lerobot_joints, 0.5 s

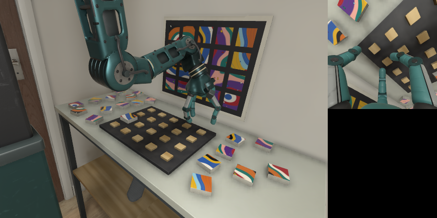R joints 3 1 105 -36 -89 -118, 407 -80 914, -1 0 -100, -34 94 1, 66, tips 0 -64 153, 26 15 153, -26 15 153. Torso joints 812. Base. Camera -110 -359 1194, 70 59 -41, 66 -75 6
{"j1.pos": 2.8, "j2.pos": 1.5, "j3.pos": 104.8, "j4.pos": -36.2, "j5.pos": -89.1, "j6.pos": -117.7, "grip.pos": 44, "thumb_x.pos": 0.0, "thumb_y.pos": -63.7, "thumb_z.pos": 152.5, "index_x.pos": 25.7, "index_y.pos": 14.9, "index_z.pos": 152.5, "middle_x.pos": -25.8, "middle_y.pos": 14.9, "middle_z.pos": 152.6, "t1.pos": 811.7, "forward.pos": 0.0, "left.pos": 0.0, "turn_left.pos": 0.0}

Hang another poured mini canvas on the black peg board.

{"j1.pos": 15.2, "j2.pos": 20.5, "j3.pos": 76.6, "j4.pos": -39.9, "j5.pos": -92.3, "j6.pos": -98.8, "grip.pos": 44, "thumb_x.pos": 0.0, "thumb_y.pos": -64.3, "thumb_z.pos": 152.7, "index_x.pos": 25.5, "index_y.pos": 15.0, "index_z.pos": 152.6, "middle_x.pos": -26.2, "middle_y.pos": 15.2, "middle_z.pos": 152.1, "t1.pos": 811.7, "forward.pos": 0.0, "left.pos": 0.0, "turn_left.pos": 0.0}
